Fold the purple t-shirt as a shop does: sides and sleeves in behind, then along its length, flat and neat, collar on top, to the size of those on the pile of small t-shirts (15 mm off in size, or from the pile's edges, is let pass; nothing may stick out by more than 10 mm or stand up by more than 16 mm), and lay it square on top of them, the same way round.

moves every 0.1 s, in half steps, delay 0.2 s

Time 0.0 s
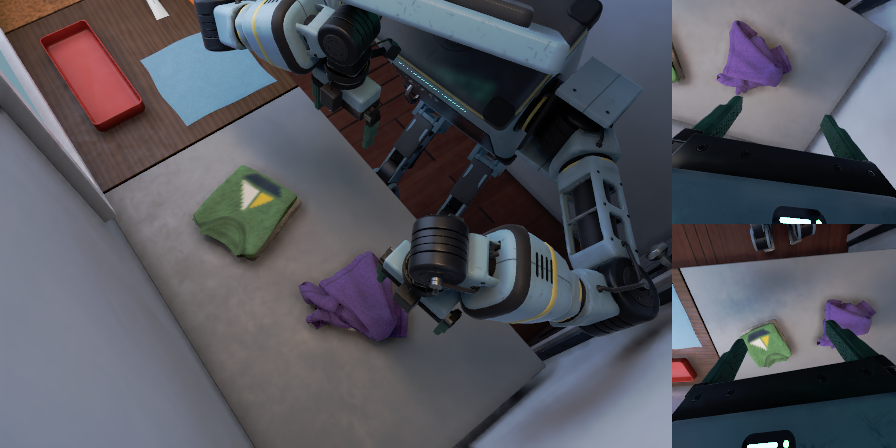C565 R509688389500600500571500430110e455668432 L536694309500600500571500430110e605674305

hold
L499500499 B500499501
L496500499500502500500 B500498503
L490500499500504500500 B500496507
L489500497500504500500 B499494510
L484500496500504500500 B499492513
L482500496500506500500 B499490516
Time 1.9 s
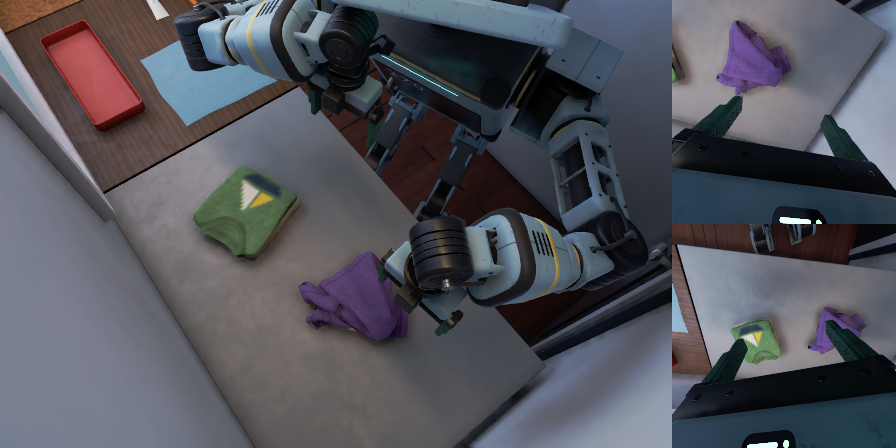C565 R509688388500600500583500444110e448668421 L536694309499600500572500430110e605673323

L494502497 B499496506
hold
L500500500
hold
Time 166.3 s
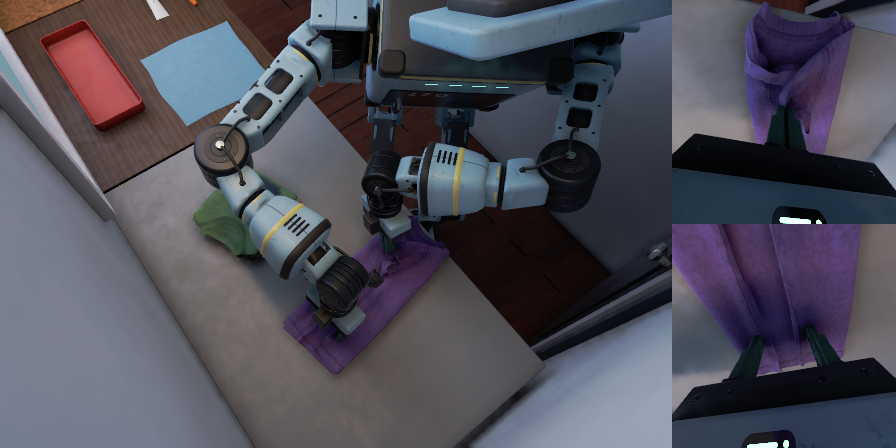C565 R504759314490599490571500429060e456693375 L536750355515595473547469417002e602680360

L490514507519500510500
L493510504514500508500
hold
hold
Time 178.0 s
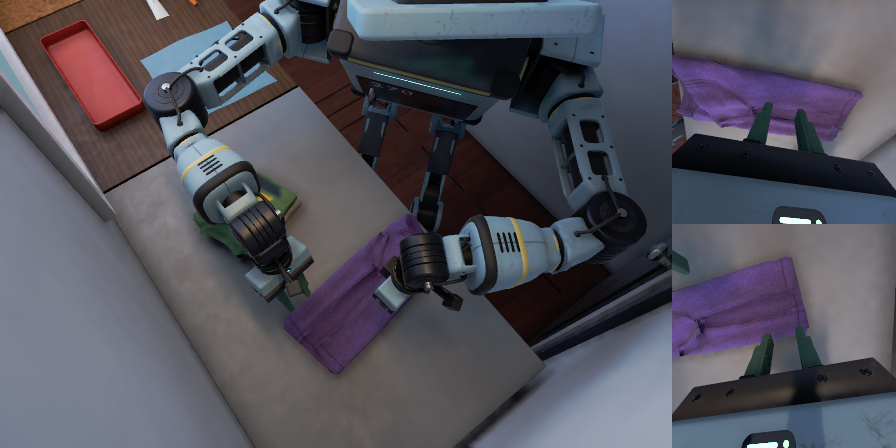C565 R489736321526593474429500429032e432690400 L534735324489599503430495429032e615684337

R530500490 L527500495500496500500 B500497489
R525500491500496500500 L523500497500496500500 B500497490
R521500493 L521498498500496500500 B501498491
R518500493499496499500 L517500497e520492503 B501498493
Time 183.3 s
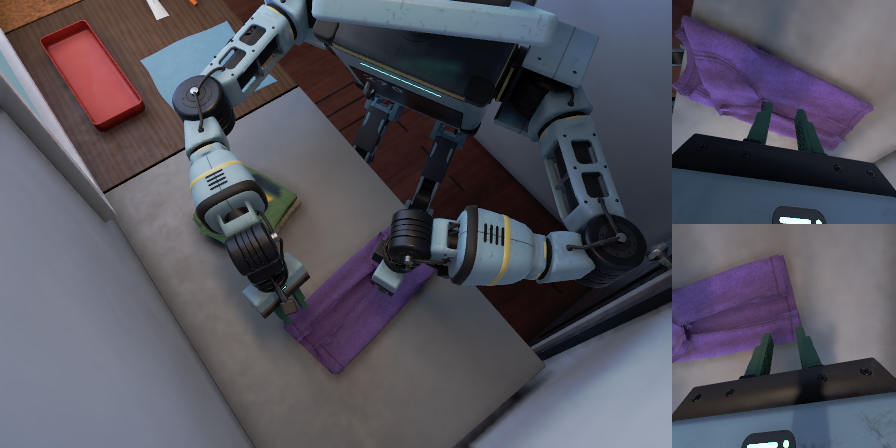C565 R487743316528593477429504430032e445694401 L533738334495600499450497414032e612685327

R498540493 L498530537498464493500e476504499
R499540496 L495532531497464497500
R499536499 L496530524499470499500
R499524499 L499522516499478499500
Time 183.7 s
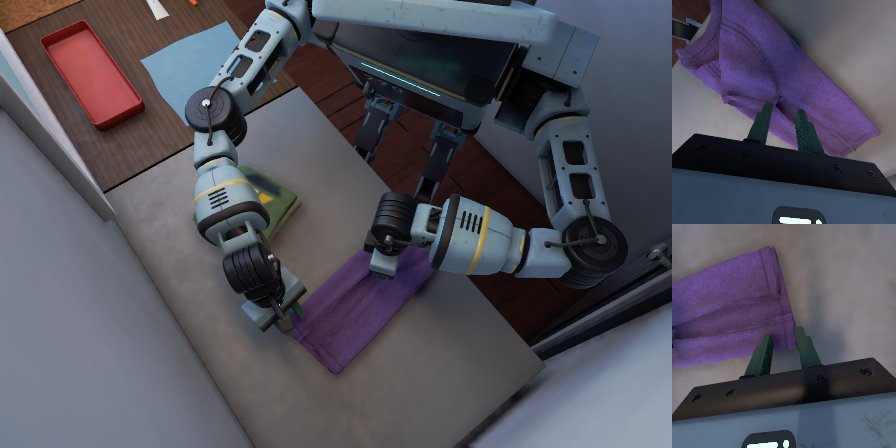C565 R486752313529594481430507429032e449698398 L532743342503600497475498403032e605685327

R499512499 L499512507
R500504500
L500500500
hold
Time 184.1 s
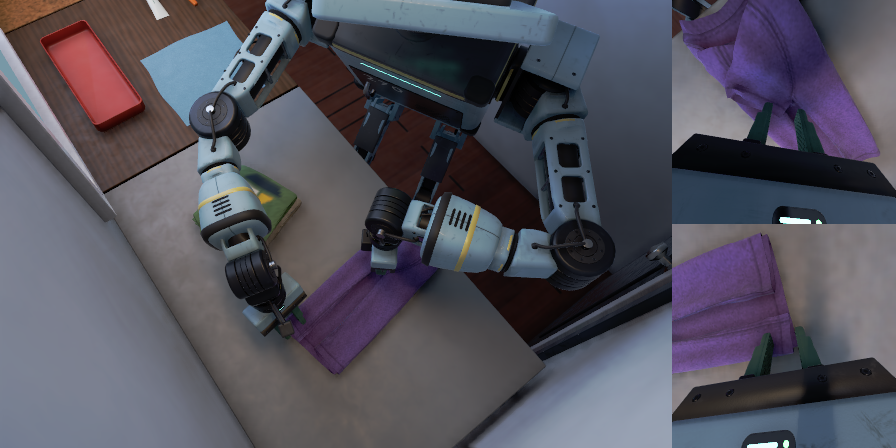C565 R486758313529594480430507429032e450701398 L531748346504600496491497400032e603688327

hold
R501502499
R501504499
R501506499
hold
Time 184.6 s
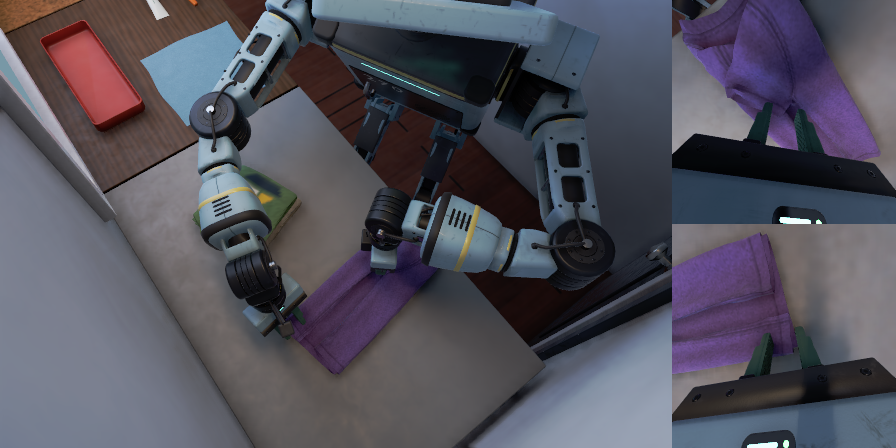C565 R486758313529594480430507429032e450701398 L531748346504600496491497400032e603688327

R503504500
hold
hold
R500504500
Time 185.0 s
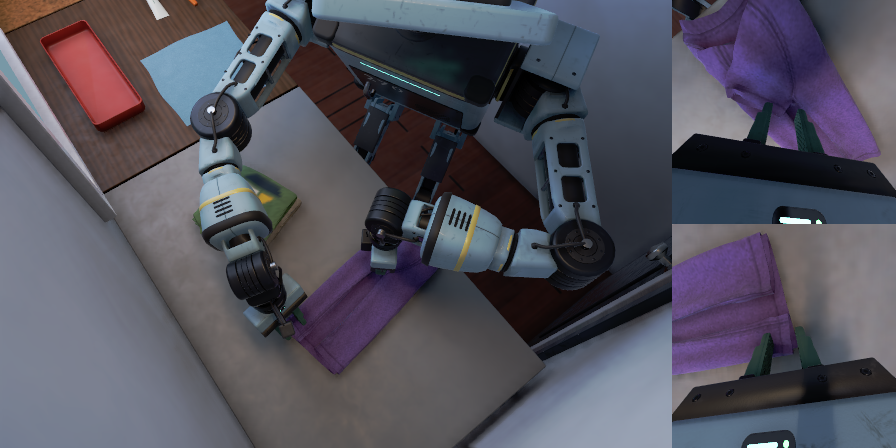C565 R486759313529594480430507429032e451701398 L531748346504600496491497400032e603688327

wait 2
L501508501
L504518504
L507526507
L510526510
L514518514
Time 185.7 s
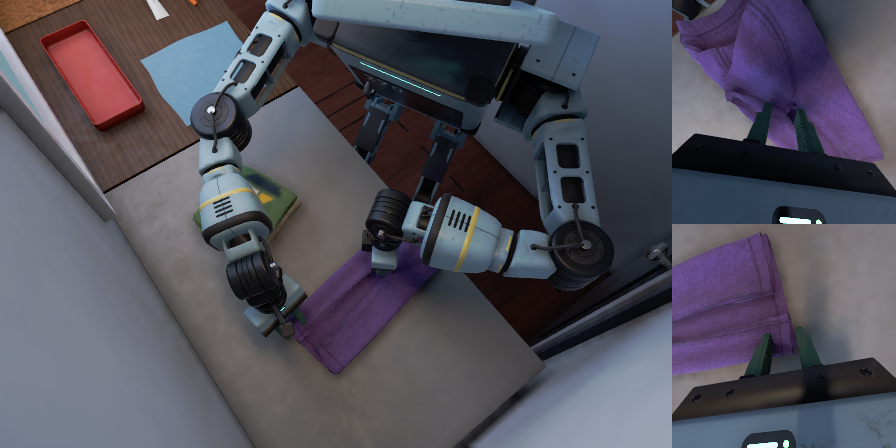C565 R486759313529594480430507429032e451701398 L532751347504600497491497400032e603689327

L517508517
L522502521
L524502524
L524502524500498500500
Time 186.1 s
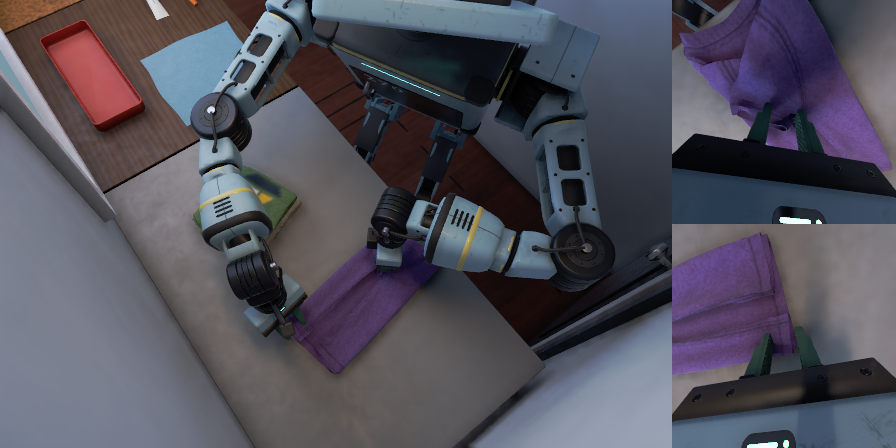C565 R486759313529594480430507429032e451701398 L535754350504600496491497400032e605692327

L523500522
L523500522
L523502522e514496500
L523502522
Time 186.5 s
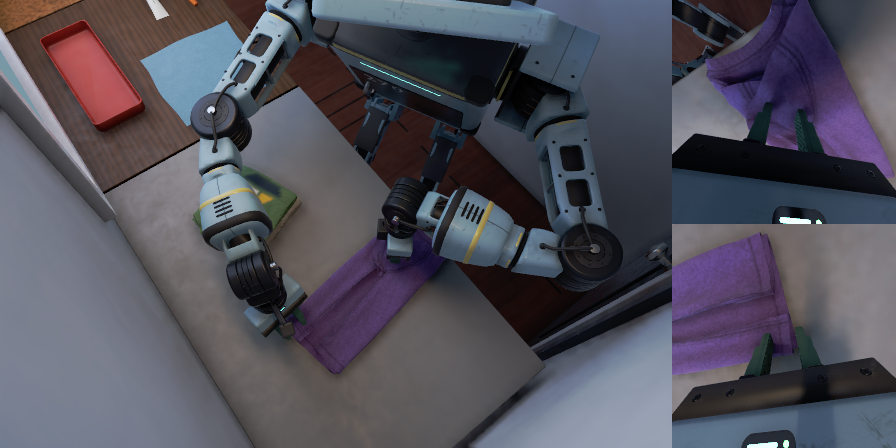C565 R486759313529594480430507429032e451701398 L540754355504600496492496400032e608692327

L522500521
L523500522
L523502522
L517502520
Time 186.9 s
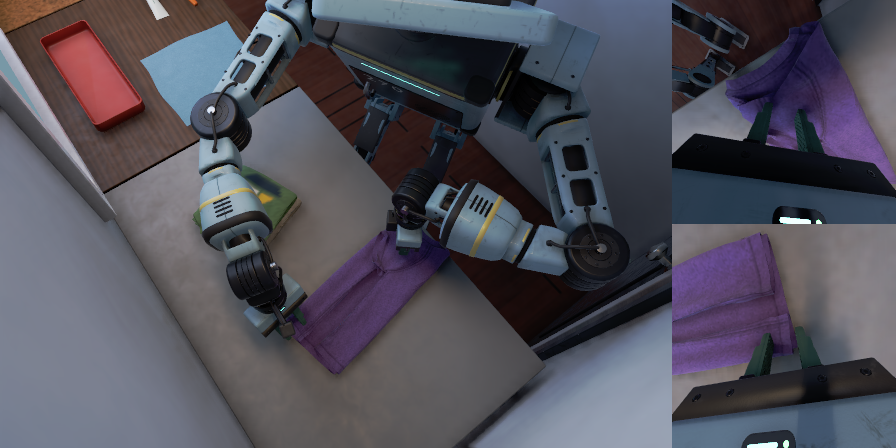C565 R486759313529594480430507429032e451701398 L545754359504600496492496400032e611692328

L512502514
L506500506
hold
L500500500
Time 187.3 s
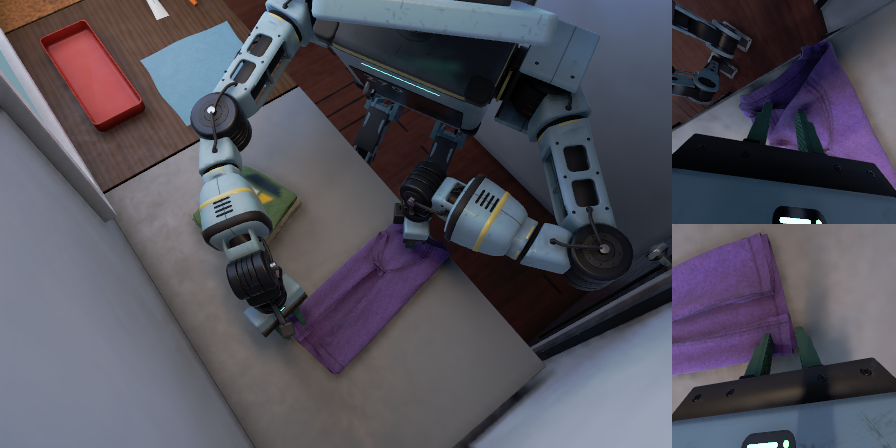C565 R486759313529594480430507429032e451701398 L549755364504600496492496400032e613693328

hold
L500498500
L503482500
L504464499500502500500
L504448490501512501500
L501442479501524501500
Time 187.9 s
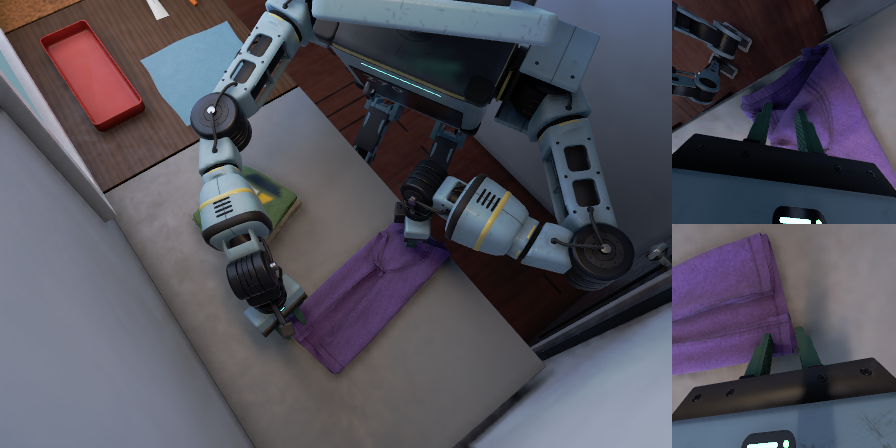C565 R486759313529594480430507429032e451701398 L549753364504600496492497400032e614692328

L497448463503530500500
L494460452503534500500e518470504
L491474446503534503500
L488486446504534504500
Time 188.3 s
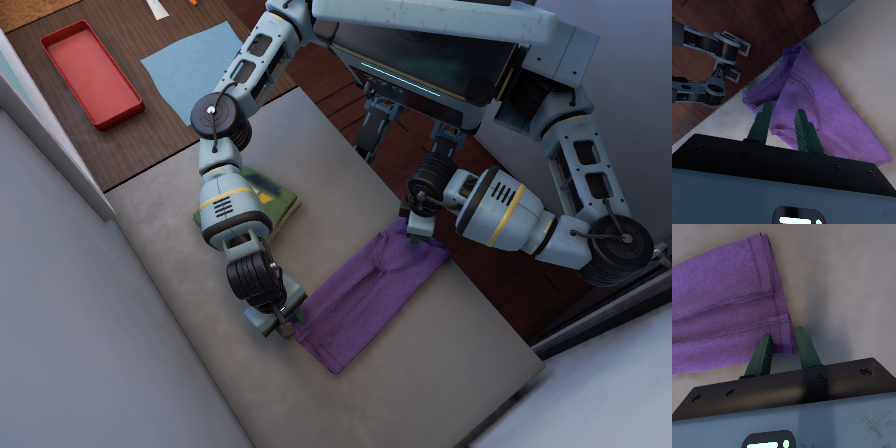C565 R486759313529594480430507429032e451701398 L549742359503600497477498403032e617685328

L482492444506534506500
L478496440504534507500
L476498435504536507500
L475498434504534507500
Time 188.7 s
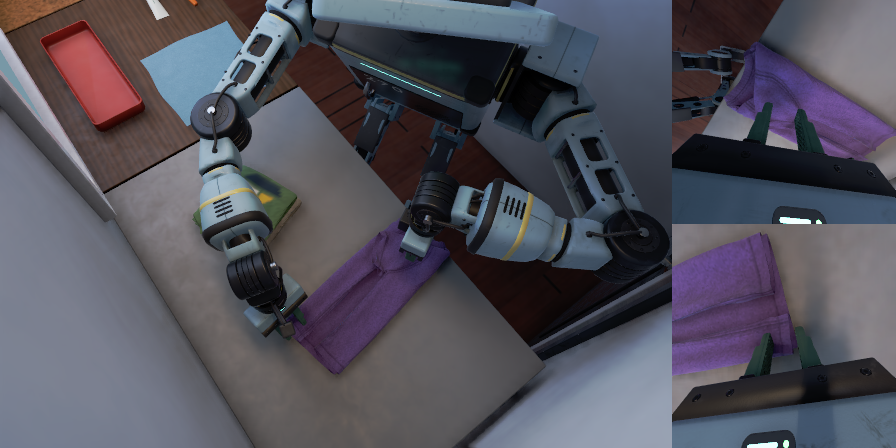C565 R486759313529594480430507429032e451701398 L547738349500600500455500411032e621683329

L477498444503526506500
L481500459503520503500e486496497
L488500478
L496500493499504501500
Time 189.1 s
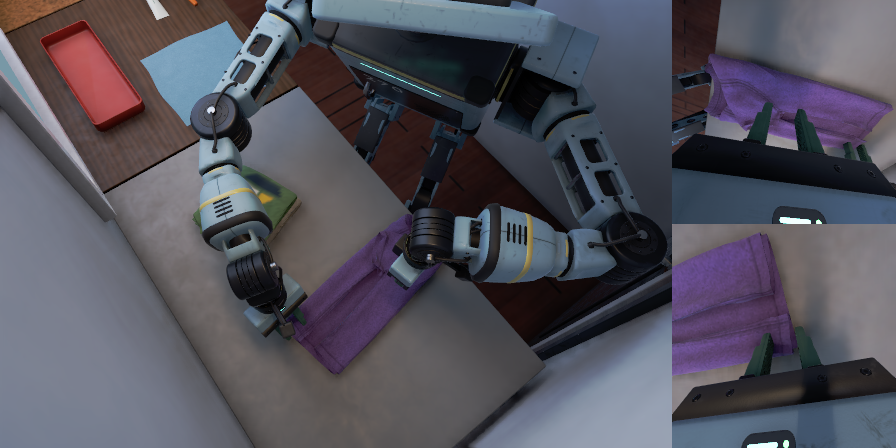C565 R486759313529594480430507429032e451701398 L541737334495600504433500426032e621685329

hold
L500500500
L497500497
L484500482
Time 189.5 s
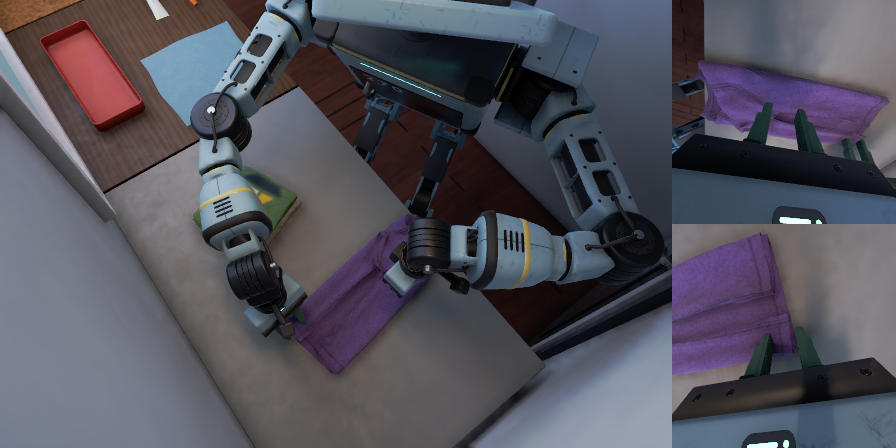C565 R486759313529594480430507429032e451701398 L540737332495600505429500430032e620684329

L468502464501500499500
L450506446503500500500
L437510433503498500500
L432514429503498500500
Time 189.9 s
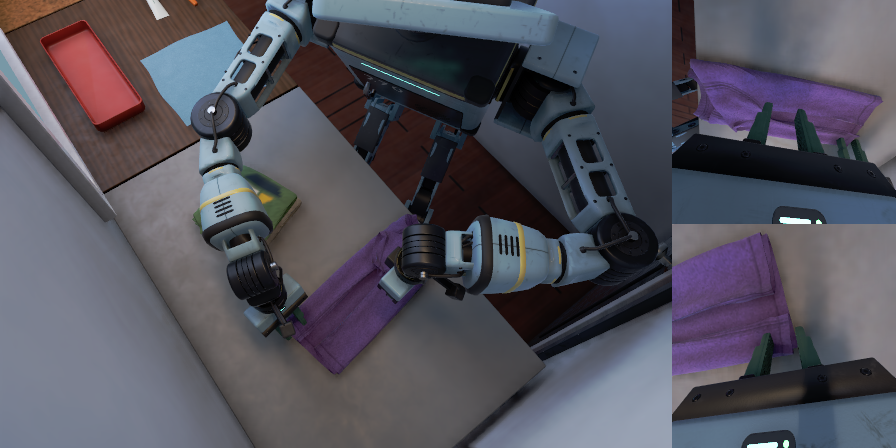C565 R486759313529594480430507429032e451701398 L537737328495600505429500429032e616685328

L434518430503500500500e417504500
L437522433503500500500e419504505
L438524434503500500500e414510511
L443532441503500500500e414516517
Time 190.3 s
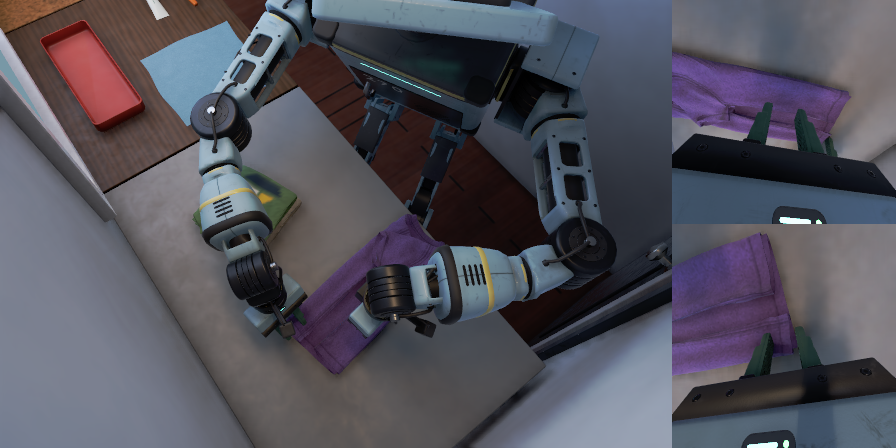C565 R486759313529594480430507429032e451701398 L522739313495600509430503429032e600686327

L448540450503500500500
L457544458501500499500
L466540467501500499500
L481528479501500499500
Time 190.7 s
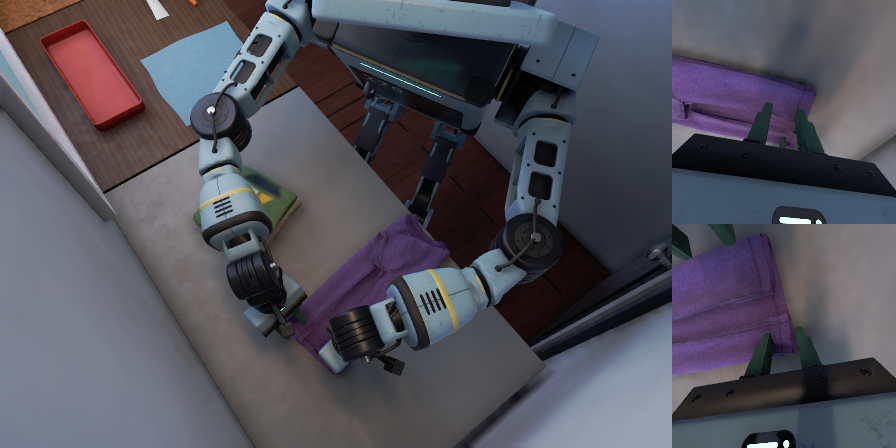C565 R486759313529594480430507429032e451701398 L510746300496599512430506429032e580690330

L493514490
hold
hold
L500502500
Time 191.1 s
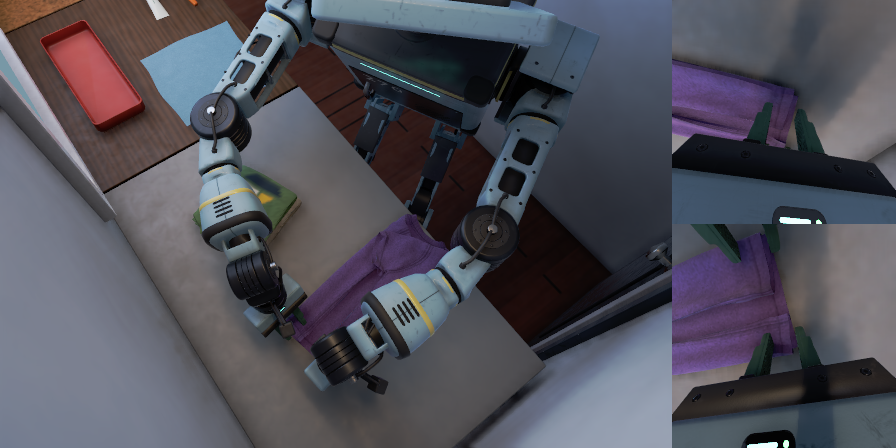C565 R486759313529594480430507429032e451701398 L505752296497599514430507429032e568693335

L499512499
L499522499
L497526500
L497526500
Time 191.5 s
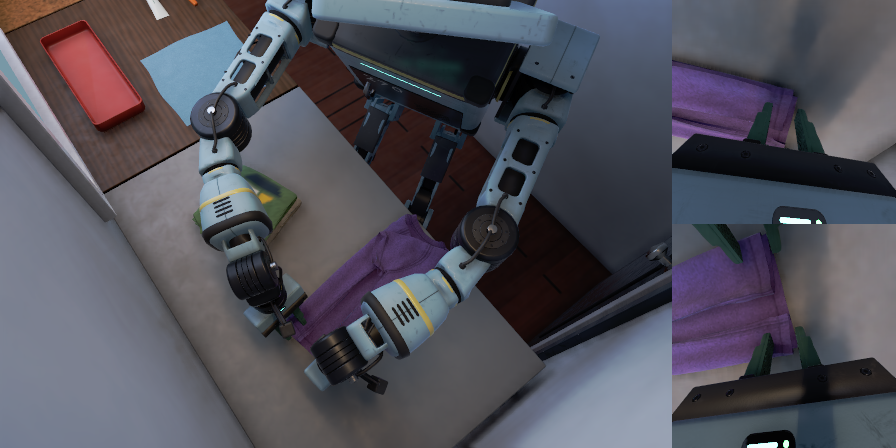C565 R486759313529594480430507429032e451701398 L505753296496599513430507429032e568693336

L499516499
hold
hold
hold
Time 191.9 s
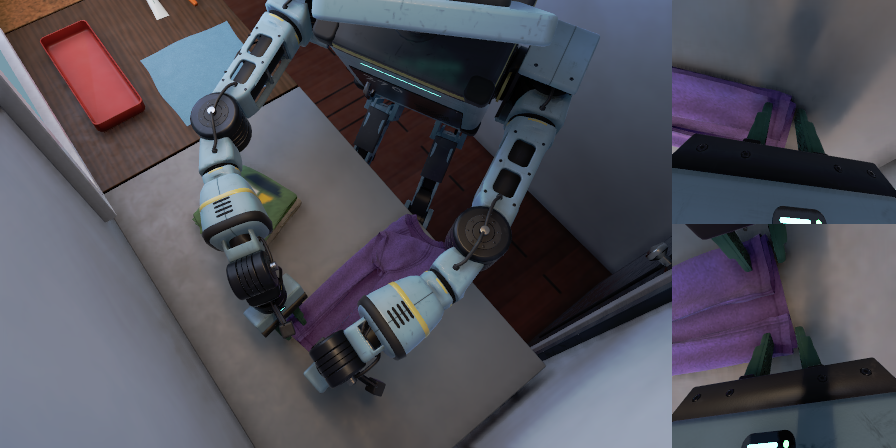C565 R486759313529594480430507429032e451701398 L505757295496599514430507429032e566696337

L500504500
R500506500
L500504500
hold
hold
L500506500
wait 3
R500504500501500501497 L499504499500500500497
hold
R501506499 L500506500500500500497
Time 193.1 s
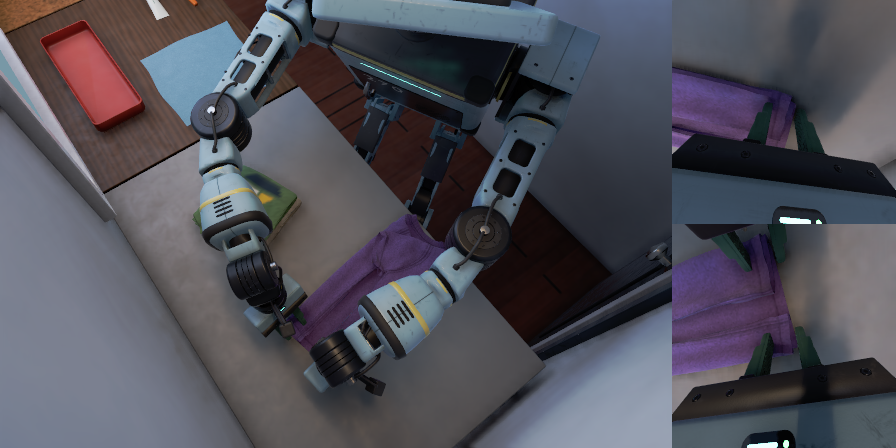C565 R486759313529594480430507429032e451701398 L505757296497599513430507429032e566696337

hold
L499504499500500500497
R500504500500500500497
R500506500 L499506499500500503497
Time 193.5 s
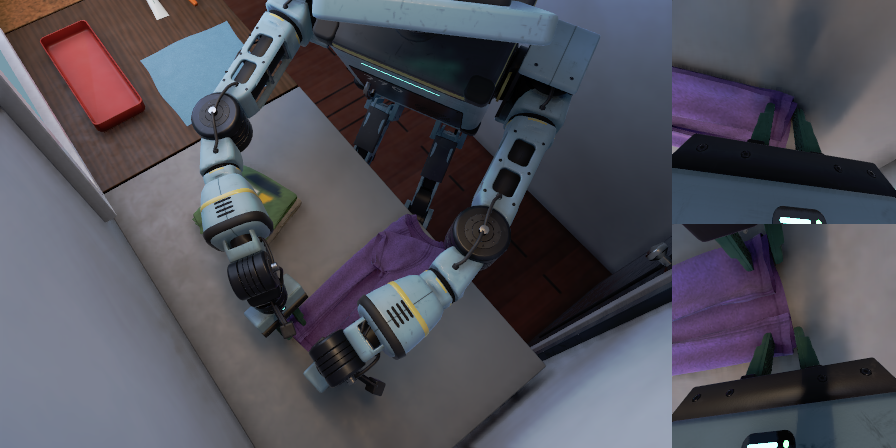C565 R486759312529594480430507429029e451701398 L505757296497599514430507429024e566696337

R499506499500500500497
L500506500500500500497
R499506499500500500497
L499506499500500500497
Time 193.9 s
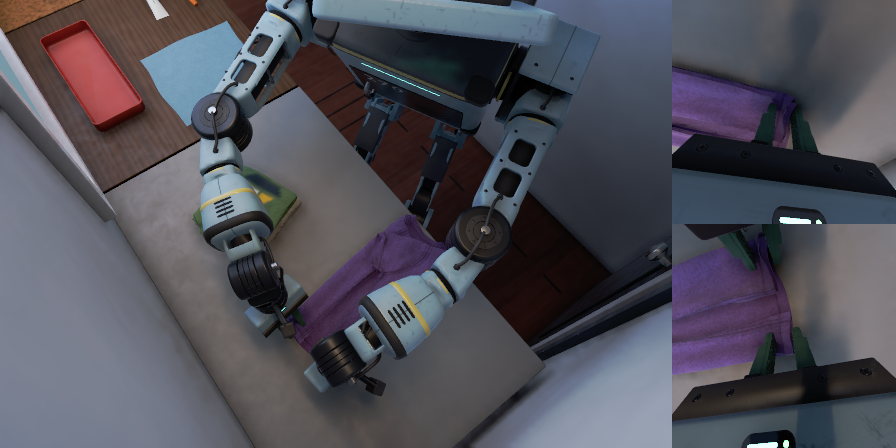C565 R486759313529594480430507429024e451701398 L505757296496599514430507429019e566696337

R500506500500500500497
L499504499500500500497
R499506499501500501497
L500506500500500500497
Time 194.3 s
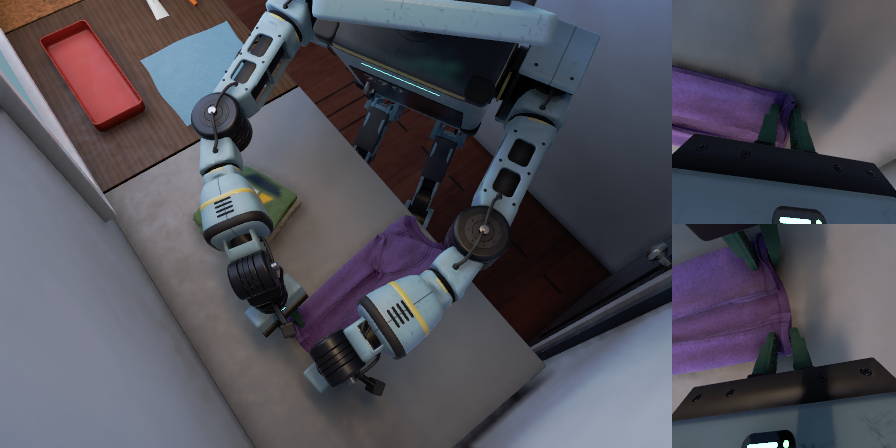C565 R487759313529594480430507429019e451701398 L505757296497599514430507429017e566696337

R499506499500500500497
L501506499500500500497
R497506500500500500497
L500506497500500500497
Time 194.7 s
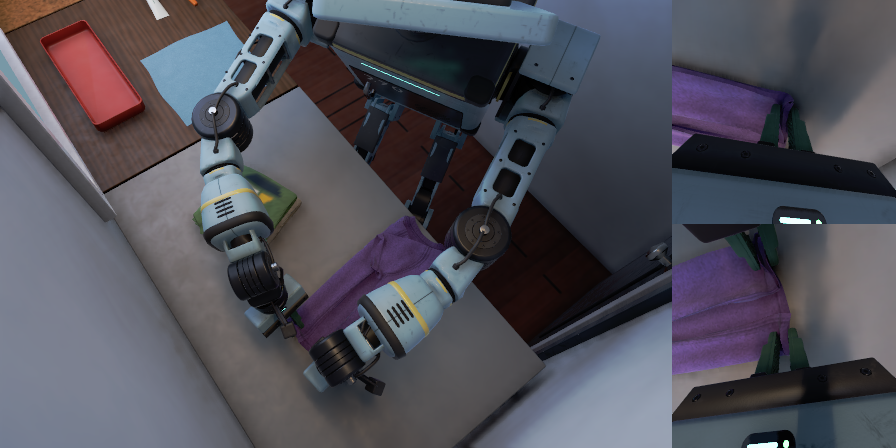C565 R487759313529594480430507429014e451701398 L505757296497599514430507429010e566696337

R499506499501500501497
L500504500
hold
L500506497500500500497
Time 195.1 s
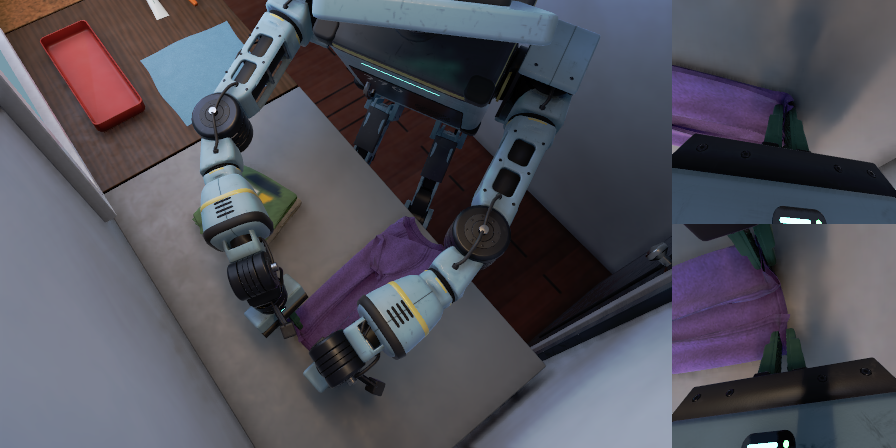C565 R487759312529594481430507429009e451701398 L505757296497599514430507429006e566696337

hold
hold
hold
hold
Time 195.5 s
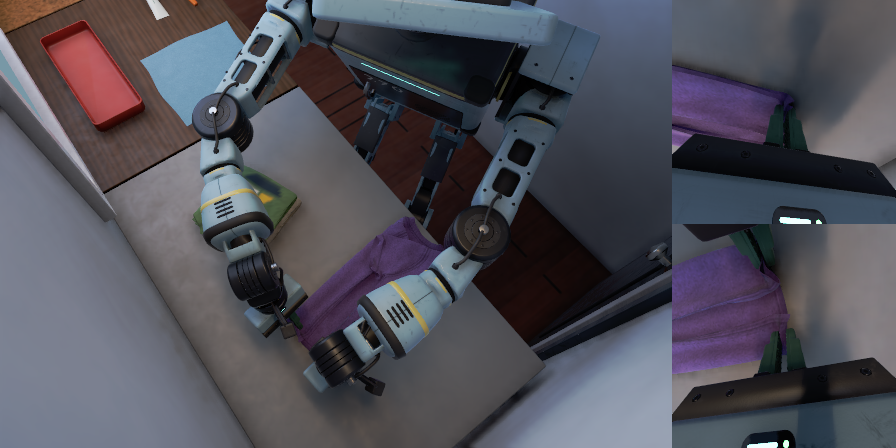C565 R486759312529594481430507429009e451701398 L505757296497599514430507429004e566696337

hold
R500490500499502501500 L500488500497500503500
R499472501496502504500 L500470500496500504500
R500458500494500506495 L501458499497500506500
R499456501496500504500 L500456500497500506500
R500456500494500503500 L500458500496500504500
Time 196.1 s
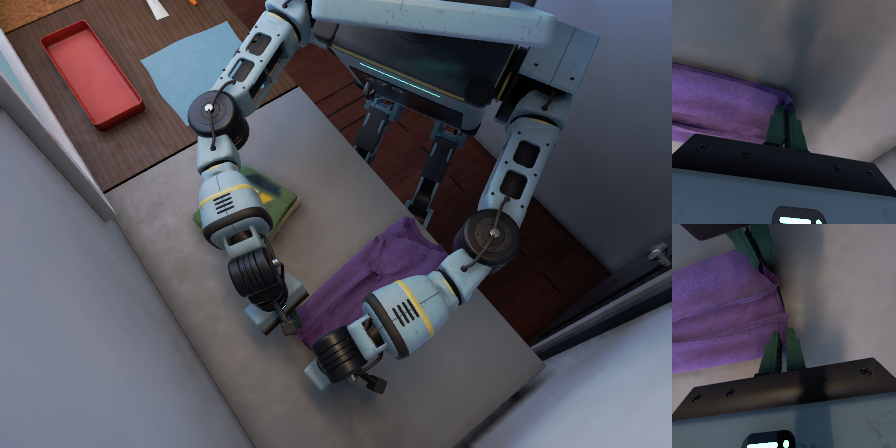C565 R486756312527594479429505430008e450700398 L505754296495599512429505429004e569694335

R500460500496500504500 L501462499496500504500
R500476500 L500474500
hold
R500500500
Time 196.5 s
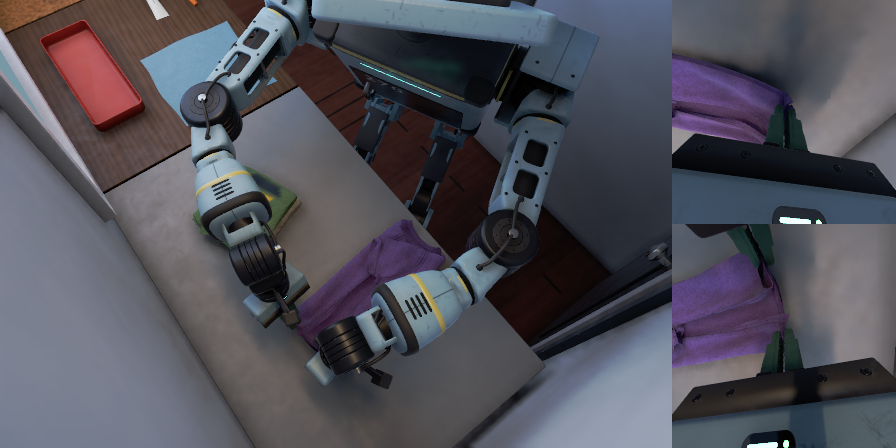C565 R486746313524594476429500429005e447695399 L505744296491599509429500429004e574690332

L499502499
hold
hold
R499490499 L500490500499500501500
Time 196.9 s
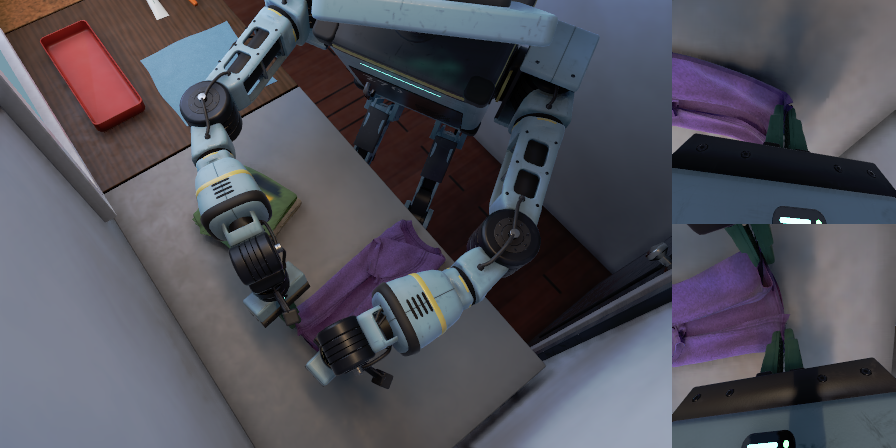C565 R486746313524594476429500429005e447694399 L505744296491599509429500429004e575690332

R499476499499500501500 L500478500
R500462500497500503500 L501462499497498503500
R501454501496500504500 L500452500496500504500e517470494
R500450500496500504500 L500448500496500504500
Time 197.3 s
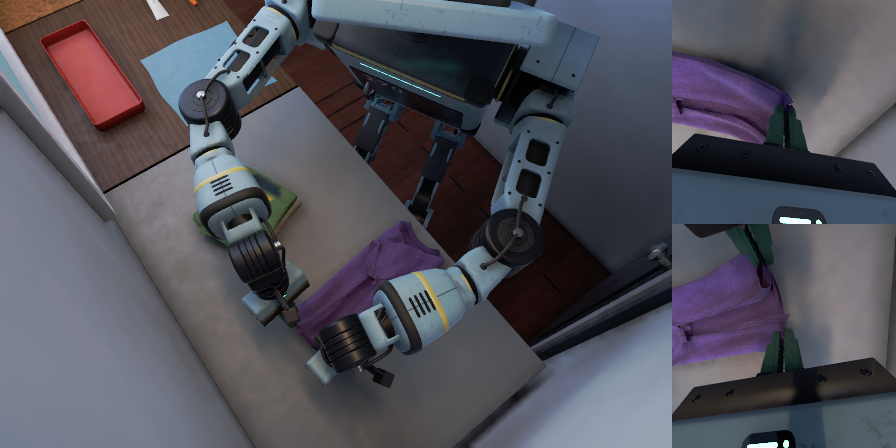C565 R486742312523594475429499429005e447693399 L505741296490599508429499429004e575689332

R500450500497500503500 L500448500497500503500
R500448500497500503500 L500448500497500503500
R501446501497500503500 L500446500
R503450503 L501450501499500501500
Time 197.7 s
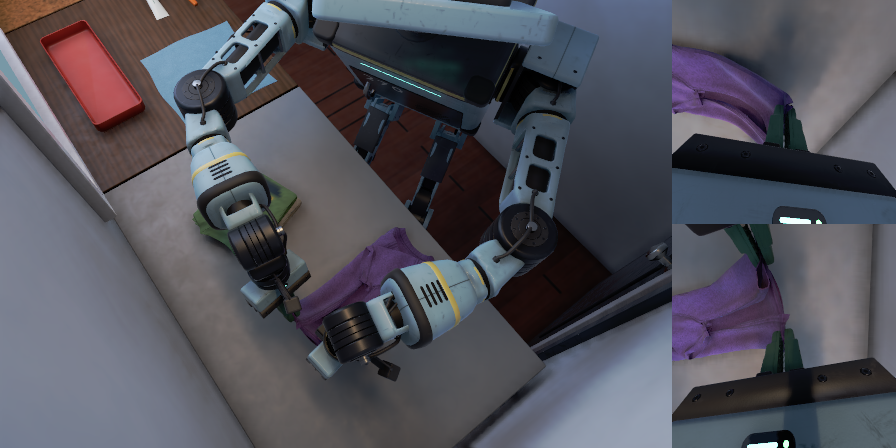C565 R486731312521594473429495430005e446687399 L505729296488599505430495429004e578683331

R506458508499500501500 L506456506499500501500
R517468517 L517468517
R529478528501500499500 L529478528501500499500
R534488536503500497500 L536488535503500497500e547492489
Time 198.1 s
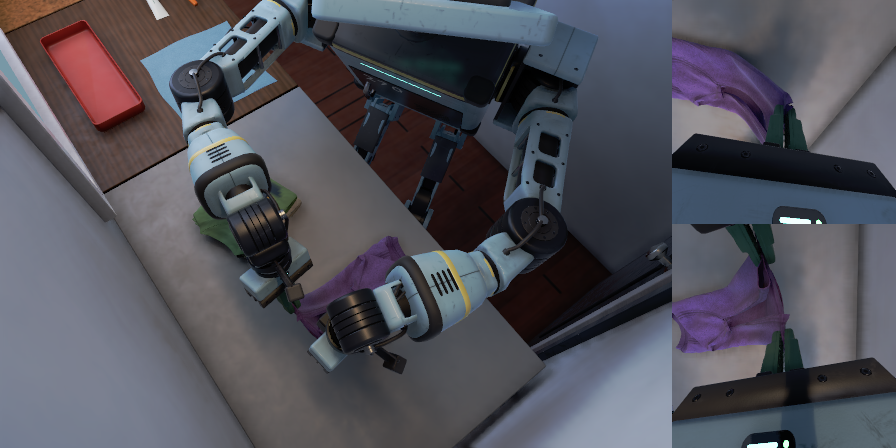C565 R487721314520594471429493430005e446681400 L506719297487599504430493429004e580678331

R537496539504500496500 L539496538503500497500e549496489
R539502538504500496500 L537502539506500497500e549500492
R536506535506500497500 L536506538507500496500
R527504529504498496500 L529504528504500496500
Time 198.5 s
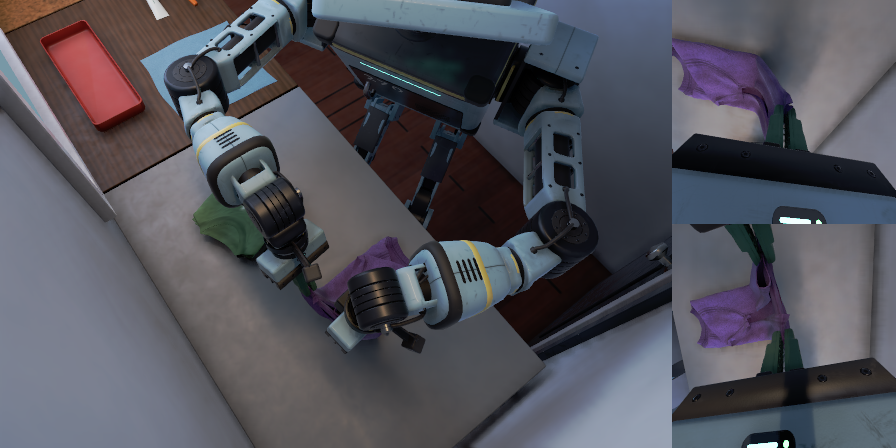C565 R495719322522594473429496430005e443680401 L514717305488599505430495429004e590677329

R520506522504498496500 L520506519504500496500
R511504511 L511504511
hold
L500502500
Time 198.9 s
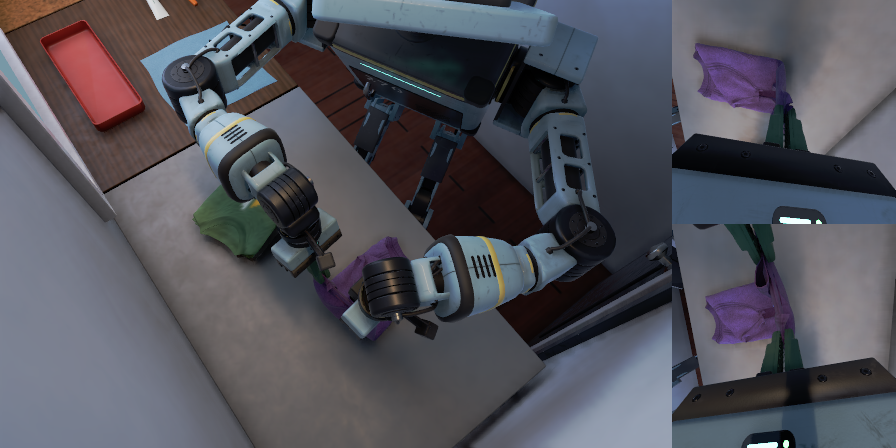C565 R501720327524594476429500429005e442681402 L519718310491599508430500429004e597677328

hold
hold
hold
hold
hold
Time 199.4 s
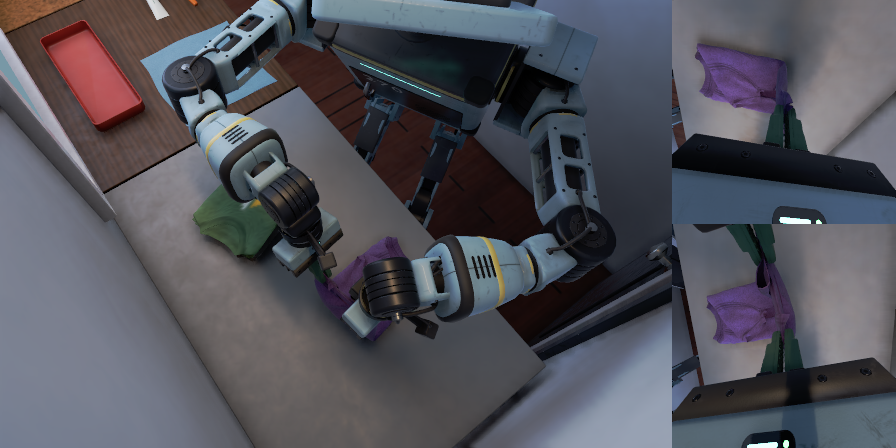C565 R501720327524594476429500429005e442681402 L520719310491599509430500429004e597678328

R509502508 L509500508
R519504518 L519502518
R530508526 L530506526499500499500
R536510532 L536510532
R536514532 L536514532499500499500
R534518531 L534518531
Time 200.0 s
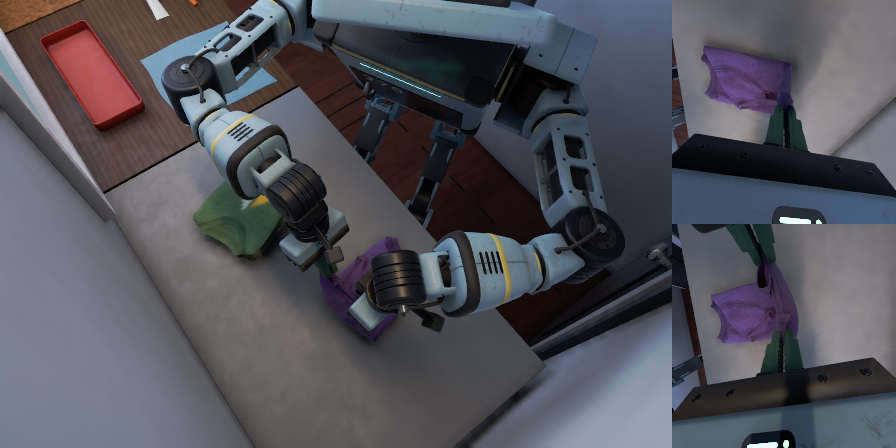C565 R505721331524594476429500429005e442682402 L523719314492599508430500429004e602678327

R533526529499500501500 L532524528497500500500
R530532526e501504499 L531530525e538508504
R529536525499500501500e501508499 L529536525499500501500
R527538524497500503500 L527538524497500500500
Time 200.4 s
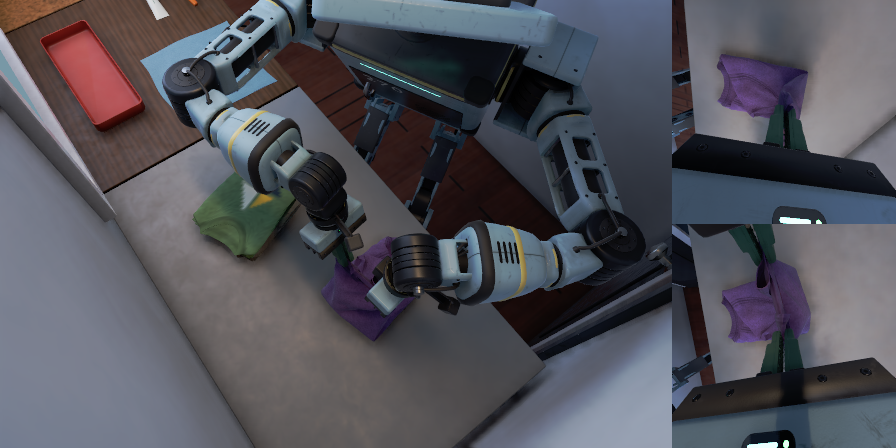C565 R512725337524594475429499429005e442683402 L531723320492599506430498429004e611681327

R527540524 L529540525497500500500
R526538525499500501500 L527538526497500503500
R526538525497500503500 L527538526496500501500
R526538525 L526536525
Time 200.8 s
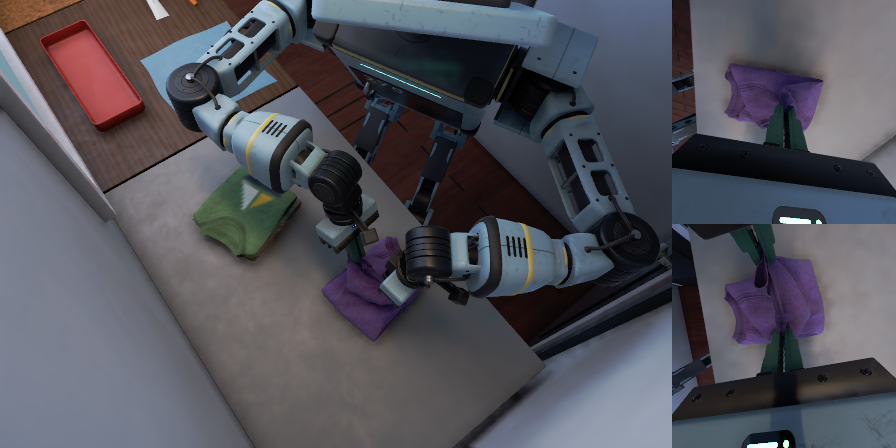C565 R518733343522594474429497429005e443686401 L537732326491600504430497429004e618684328

R527536526497500503500 L526534525497500500500
R527536526497500503500 L527536526496500501500
R527534526497500503500 L527536526e530510509
R527536526 L527534526497500500500e526506508
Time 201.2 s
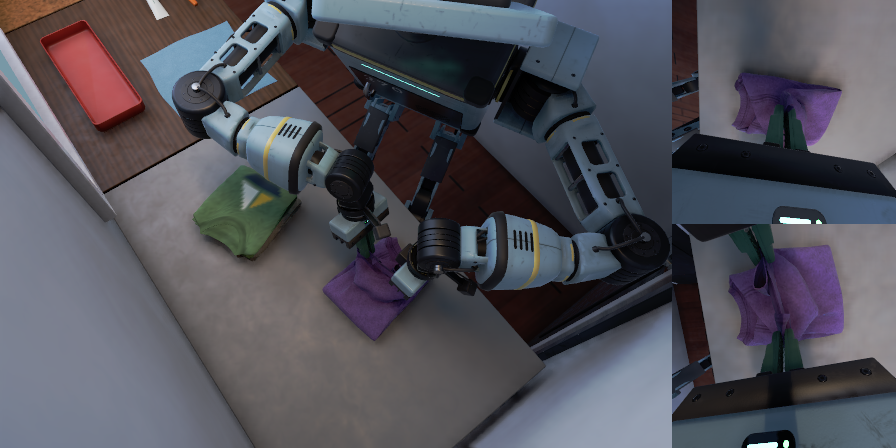C565 R524741348521594472429494429005e444690400 L543740331491600501430494429004e625688330

R527534526499500501500 L529534528497500500500
R527534526499500501500 L529532528497500500500
R523524522499500501500 L523524522
R516518518 L516518515
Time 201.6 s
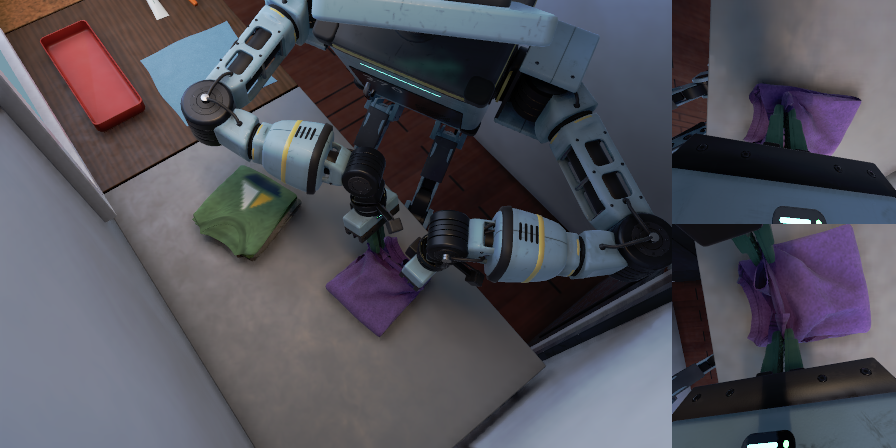C565 R530749354519594471429492430005e448694399 L549748337490600499430492429004e631690332

R507510510 L509510508
hold
hold
hold
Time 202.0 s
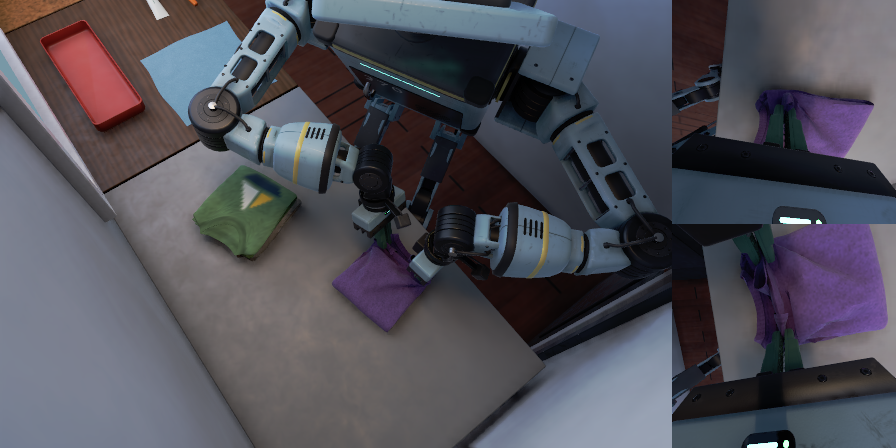C565 R534753358519594470430491430005e450697398 L552752341490599498430491429004e634692333

R503502503 L500502500497500500500
R506502506499500501500 L500504500
R506504508 L500504500496500499500
R506504508499500501500 L500504500
R506504508 L500504500496500499500
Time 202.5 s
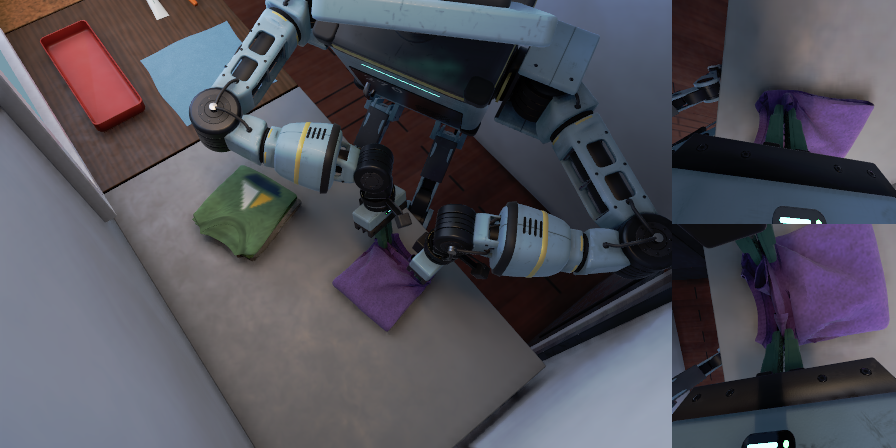C565 R534753359518593470430491430005e450697397 L552752341490599497430491429004e634693333

R506502508 L500504500
hold
hold
hold
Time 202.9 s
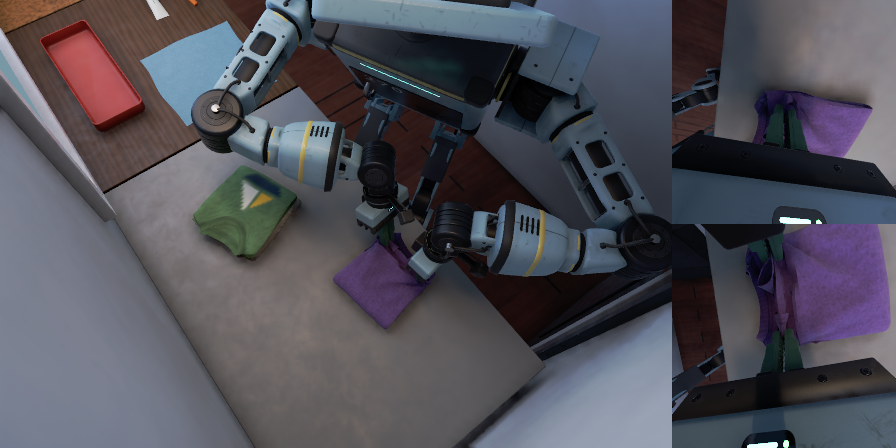C565 R536754360518593469430490430005e451697397 L552753341491599494430489430004e633693333

R500502500499500501540 L500500500500500500540
R500502500499500501540 L500500500500500500540
R500500500500500500531 L500500500500500500540
hold
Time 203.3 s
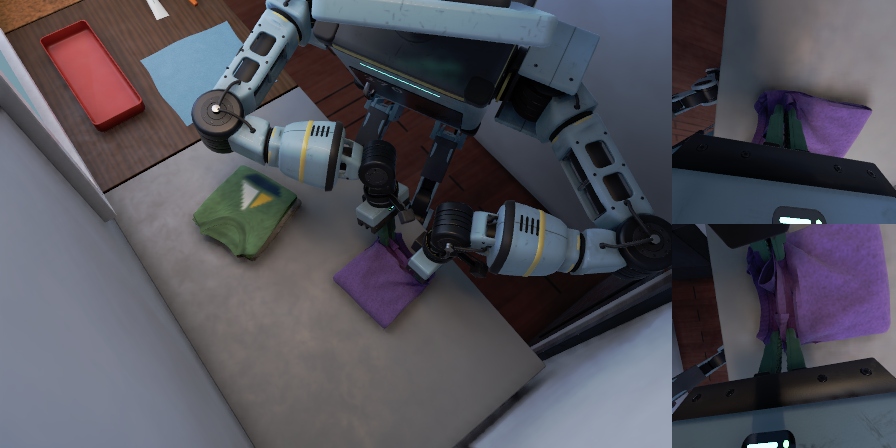C565 R536754361518593469430490430008e451697397 L552753341491599494430490430004e633693333

hold
hold
hold
hold
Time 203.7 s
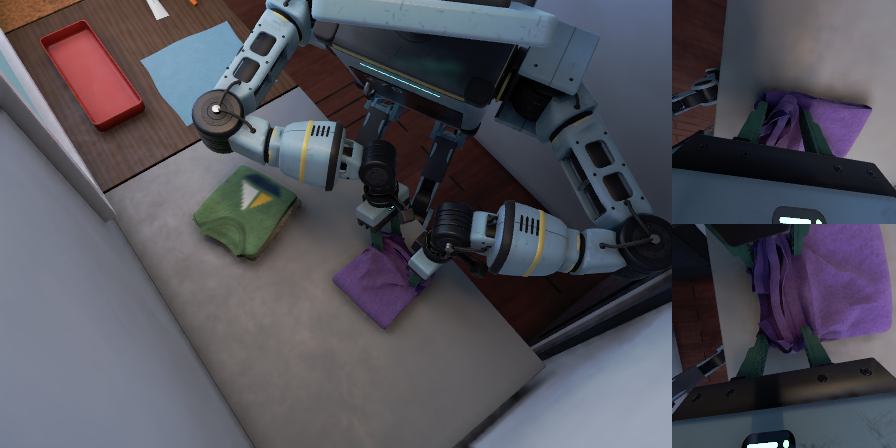C565 R536754361517593469430489430046e451697397 L552753341491599494430490430046e633693333

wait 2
R503500503501500499500 L503502503499500499500
R506502506 L506504506500500497500
R510502507503500497500 L509504508501500496500
R511502508 L511504511501500496500
R511502508499500501500 L511504511497500497500
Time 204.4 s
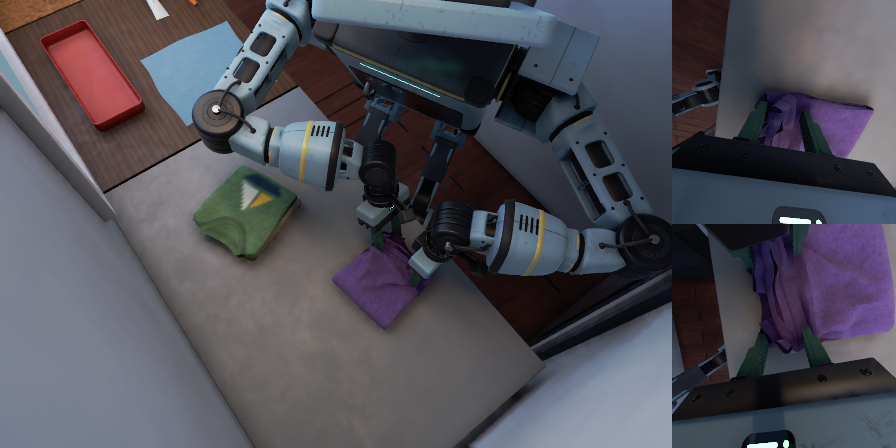C565 R536754361518593469430490430046e451698397 L553753342492599494430490430046e633693333

R510502510496500504500 L510502510493500502500
R507502507496500504500 L509502508494498503500
R506500503497500503500 L507502507497500503500
R504500501 L503500503499500501500
